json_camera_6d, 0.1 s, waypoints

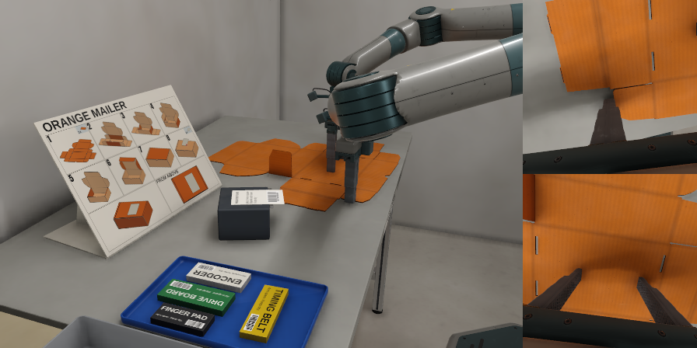R 230 -38 1432, 1 93 37, 46 -33 82, 110. L 222 58 1191, 2 92 39, 46 -35 81, 0. Base. Camera 1292, -1 -93 -37
{"right": {"position": [0.230, -0.038, 1.432], "rotation": [-0.887, -0.161, 0.434, 0.462, -0.332, 0.822], "gripper": 0.110}, "left": {"position": [0.222, 0.058, 1.191], "rotation": [-0.886, -0.164, 0.433, 0.463, -0.349, 0.815], "gripper": 0.000}, "base": [0.000, 0.000, 0.000]}

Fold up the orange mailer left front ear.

{"right": {"position": [0.230, -0.035, 1.432], "rotation": [-0.888, -0.160, 0.432, 0.460, -0.335, 0.822], "gripper": 0.110}, "left": {"position": [0.221, 0.059, 1.189], "rotation": [-0.886, -0.166, 0.432, 0.463, -0.348, 0.815], "gripper": 0.000}, "base": [0.000, 0.000, 0.000]}
